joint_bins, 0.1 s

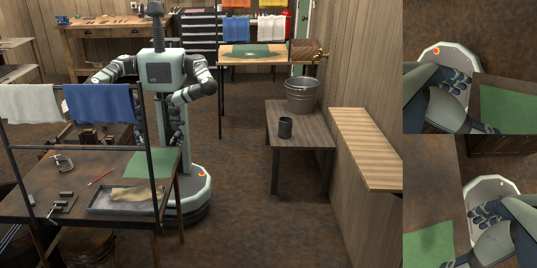R joints 87 22 63 123 68 19 156, 338 -94 738, 52 33 -79, -66 -43 -61, 73, tips 12 -4 104, 18 82 105, 3 82 105, -10 82 103. L joints 87 24 63 125 68 21 156, 337 108 738, 54 -32 -78, 66 -42 62, 74, tips 13 4 104, 18 -83 105, 3 -83 105, -11 -83 102. Torso joints 692. Base. Camera 2012 507 1724, -87 -13 -47, -12 99 -4

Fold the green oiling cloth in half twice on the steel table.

128 128 128 128 128 128 128 253 128 128 128 128 128 128 128 128 128 128 128 128 128 128 128 128 128 128 128 252 128 128 128 128 128 128 128 128 128 128 128 128 128 128 128 128
